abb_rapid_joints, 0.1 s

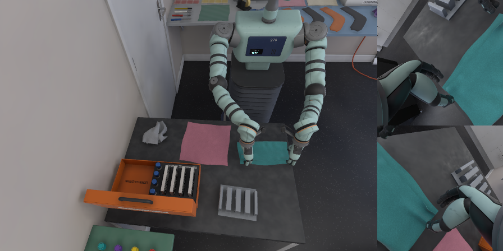R joints 77 18 -46 44 80 -95 53, 636 -83 55, -38 -6 -92, 91 15 -38, 44, tips 13 11 105, 18 68 105, 4 68 105. L joints 64 13 -16 58 61 -114 60, 619 116 56, -38 1 -93, -92 4 38, 44, tips 13 -11 105, 18 -68 105, 3 -68 105. Torso joints 243. Base. Camera 1159 -224 1010, -58 -14 -80, -12 99 -8
T_ROB_R: MoveAbsJ [76.7,18.2,-45.6,43.6,80.4,-94.6,52.8], vmax, fine, tool0;
T_ROB_R: g_MoveTo 44.2;
T_ROB_R: Set_thumb [12.9,10.8,104.6];
T_ROB_R: Set_index [17.6,67.7,105.3];
T_ROB_R: Set_middle [3.6,67.7,105.3];
T_ROB_L: MoveAbsJ [63.9,12.8,-16.3,57.6,60.9,-113.7,59.7], vmax, fine, tool0;
T_ROB_L: g_MoveTo 44.3;
T_ROB_L: Set_thumb [12.6,-10.8,104.6];
T_ROB_L: Set_index [17.9,-67.6,105.3];
T_ROB_L: Set_middle [3.2,-67.9,105.4];
Set_torso [243.2];
Set_base [0.0,0.0,0.0];

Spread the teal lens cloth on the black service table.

T_ROB_R: MoveAbsJ [76.6,19.9,-45.2,47.8,80.3,-95.9,55.2], vmax, fine, tool0;
T_ROB_R: g_MoveTo 44.0;
T_ROB_R: Set_thumb [12.7,10.3,104.4];
T_ROB_R: Set_index [17.6,68.2,105.5];
T_ROB_R: Set_middle [3.0,68.2,105.6];
T_ROB_L: MoveAbsJ [64.1,13.1,-15.7,60.2,61.5,-115.8,61.1], vmax, fine, tool0;
T_ROB_L: g_MoveTo 44.2;
T_ROB_L: Set_thumb [12.7,-10.3,104.2];
T_ROB_L: Set_index [17.9,-67.5,105.3];
T_ROB_L: Set_middle [3.0,-68.2,104.9];
Set_base [-0.2,0.1,0.0];
